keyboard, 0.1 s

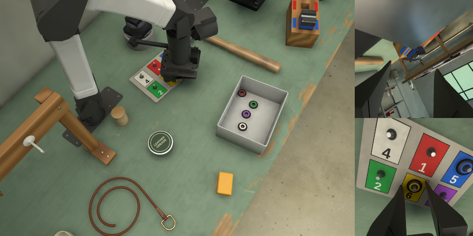R -71 683 483, 0 100 2, 17 -2 99, 38. L 255 558 717, 58 65 -49, 80 -56 21, 75. Camera 701, -5 90 44, 100 6 0

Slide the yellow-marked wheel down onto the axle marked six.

R> d1 r9
